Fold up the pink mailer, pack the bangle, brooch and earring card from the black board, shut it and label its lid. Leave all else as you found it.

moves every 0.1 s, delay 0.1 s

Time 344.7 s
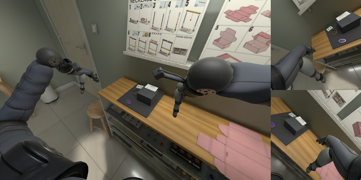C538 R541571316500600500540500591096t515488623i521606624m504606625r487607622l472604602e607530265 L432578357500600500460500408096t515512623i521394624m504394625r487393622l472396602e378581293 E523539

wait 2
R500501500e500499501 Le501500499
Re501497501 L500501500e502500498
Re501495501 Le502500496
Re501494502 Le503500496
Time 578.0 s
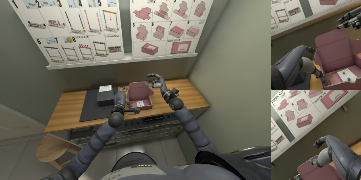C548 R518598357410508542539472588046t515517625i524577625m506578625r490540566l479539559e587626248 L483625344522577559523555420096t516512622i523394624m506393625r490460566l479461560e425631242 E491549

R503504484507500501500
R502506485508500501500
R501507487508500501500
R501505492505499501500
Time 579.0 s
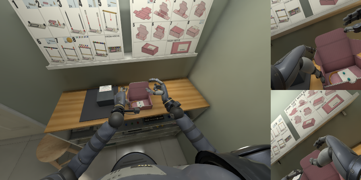C548 R519601349409501542539462584046t515517625i524577625m506578625r490540566l479539559e591624241 L483625344522577559523555420096t515512622i523394624m506393625r490460566l479461560e425631242 E491549

hold
R499500501
hold
Lt497505498
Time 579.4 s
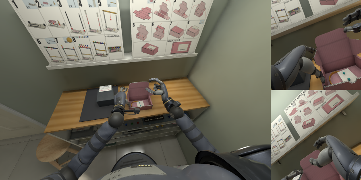C548 R519601349409501542539462584046t515517625i524577625m506578625r490540566l479539559e591624241 L483625344522577559523555420096t515512622i523394624m506393625r490460566l479461560e425631242 E491549

R500498503499501500500
R498490514492501499500
R495483526485500498500
R494486537482500497500 Lt498505498
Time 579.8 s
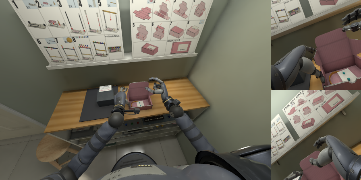C548 R518597355410507542539471588046t515517625i524577625m506578625r490540566l479539559e587626247 L483625344522577560523555420096t515511622i523394624m506393625r490460566l479461560e425631242 E491549

R494495541482500497500e489500547
R496506531483500498500
R499513518486500498500
R500511507492500499500
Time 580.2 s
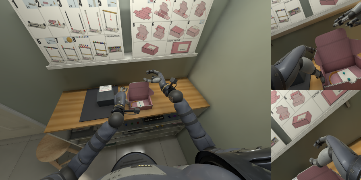C548 R517599368410519538538492592046t515517625i524577625m506578625r490540566l479539559e584626262 L483624344522577559523555420096t515512622i523394624m506393625r490460566l479461560e425631242 E491549

R500505500
R501502492503501500500
R502500486506500500500
R502500482509500501500
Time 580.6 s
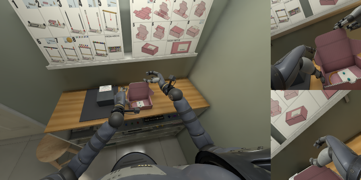C548 R517599365410519539538490592045t516517625i524577625m506578625r490540566l479539559e584626258 L483624344522577559523555420096t515512622i523394624m506393625r490460566l479461560e425631242 E491549

R502501481511500501500
R502502480512500502500
R503503480513500502500t497498500
R502505481513500502500
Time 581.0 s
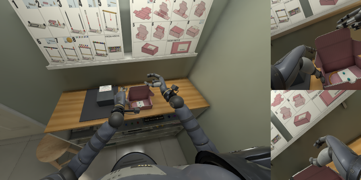C548 R518599358410511541538478590045t517518625i524577625m506578625r490540566l479539559e587626248 L483624344522577559523555420096t515512622i523394624m506393625r490460566l479461560e425631242 E491549

R502506484512500501500t496497499
R501507486510500501500t495497499
R501508488508500501500 Lt499505498
R500507493t493496500
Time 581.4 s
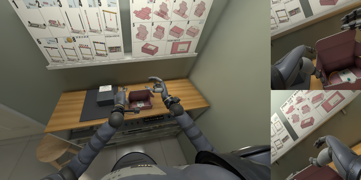C548 R519600350409501542539463584044t518519624i524577625m506578625r490540566l479539559e590625241 L483624344522577559523555420096t515512622i523394624m506393625r490460566l479461560e425631242 E491549

Rt493495500
Rt492494500
Rt492495500
R499505501501500500500t491494500
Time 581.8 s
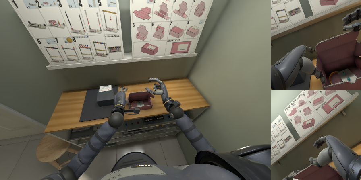C548 R519600350409500542539463584045t518518624i524577625m506578625r490540566l479539559e590625241 L483624344522577560523555420096t515512622i523394624m506393625r490460566l479461560e425631242 E491549

R500507498503500500500t491494500
R500509495504500500500t490495500
R500511494504501500500
R500513495504501499500t489496499
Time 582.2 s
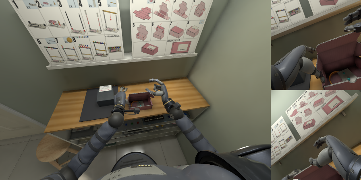C548 R520601347409497542540459582047t517516625i524577625m506578625r490540566l479539559e591624239 L483624344522577560523555420096t515511622i523394624m506393625r490460566l479461560e425631242 E491549

R499518495501500499500
R499522496497500499500t488497499
R499523498492500498500 Lt499505498
R499522501488500498500t493500499
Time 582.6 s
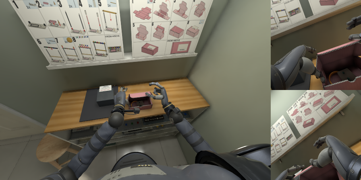C548 R520608345409500542539461584050t511513624i524577625m506578625r490540566l479539559e592623236 L483624344522577560523555420096t515512622i523394624m506393625r490460566l479461560e425631242 E491549

R500514501492500499500t496502499
R500506501t497502499
Rt497501500
R501502502500501499500t497501500
